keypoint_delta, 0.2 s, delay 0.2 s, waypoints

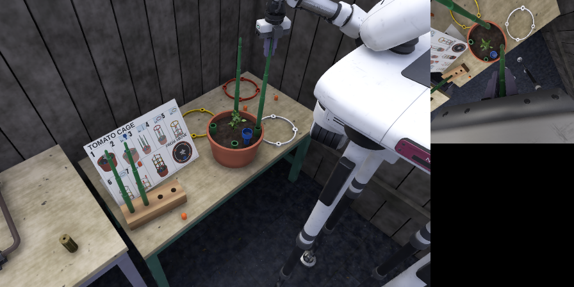R 199 574 970, 0 100 0, 95 0 30, 13. Base. Camera 1153, 0 74 67, 100 0 0

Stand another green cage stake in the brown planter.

R500523501512501505487501497 B500500500
